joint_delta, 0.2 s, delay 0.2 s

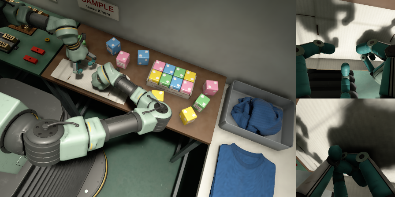R joints 61 47 -84 120 -135 70 22, 425 -108 -8, 15 43 -89, -83 -44 -35, 36, tips 0 28 90, -18 -11 121, 16 -24 105. L joints 83 11 -89 99 -130 103 4, 445 -39 79, 2 -8 -100, 62 -78 8, 44, tips 0 30 132, 26 -15 132, -26 -15 132. Torso joints 395. Base. Camera 5 -469 907, 44 8 -90, 36 -93 9

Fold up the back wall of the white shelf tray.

R482497495482500486497485t500471535i530530409m488528424 L485455534355466578791501t500500500i500500500m500500500 B500500500
